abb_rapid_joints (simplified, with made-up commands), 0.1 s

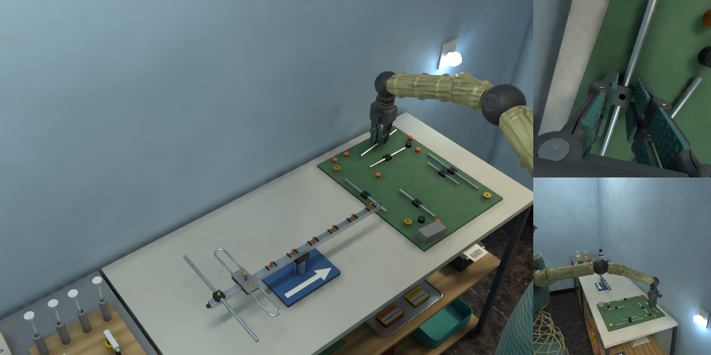R joints 108 32 15 45 -27 -64 79, 932 -618 839, 0 0 -100, -100 5 0, 21. Torso joints 596. Base. Camera 51 966 2231, 50 -55 -67, -74 -67 0
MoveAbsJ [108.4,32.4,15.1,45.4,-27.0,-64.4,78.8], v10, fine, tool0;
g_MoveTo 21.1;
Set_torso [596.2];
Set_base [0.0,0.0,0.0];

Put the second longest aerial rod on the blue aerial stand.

MoveAbsJ [112.1,32.0,13.9,49.6,-27.5,-63.9,79.8], v200, fine, tool0;
g_MoveTo 0.2;
